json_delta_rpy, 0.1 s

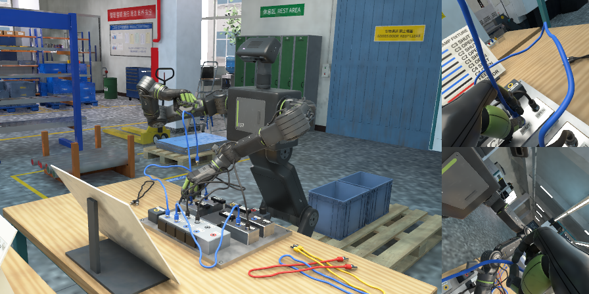R 370 -56 381, -11 60 -79, -46 68 58, 0, tips 18 34 107, 20 50 108, 7 45 63, -10 43 56, -22 42 51. L 438 29 89, 11 -23 -97, -94 30 -18, 3, tips 16 -40 124, 23 -55 125, 6 -62 126, -10 -43 56, -22 -42 51. Base. Camera 1359 1123 612, -68 -70 -23, -72 69 3

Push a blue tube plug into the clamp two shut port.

{"right": {"position": {"x": -0.3, "y": -0.1, "z": 0.1}}, "left": {"position": {"x": 0.0, "y": 0.0, "z": -1.3}, "grip": 0.00}}
